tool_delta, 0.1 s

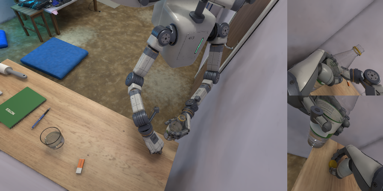R 167 777 245, 1 100 0, 77 -1 -64, 24, tips 15 25 125, 24 63 125, 6 63 125, -10 40 59, -21 40 53. L 230 661 292, -94 -3 -34, -34 3 94, 32, tips 15 -11 125, 21 -61 124, 4 -54 125, -12 -59 122, -28 -70 109. Camera 792, 12 80 58, 99 -15 0

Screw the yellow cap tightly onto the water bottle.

R501501485500500499485t502522494i498490497m500490496r500501498l500501499 L500499500500500500485t500490500i500506498m500505497r500501499l500501500
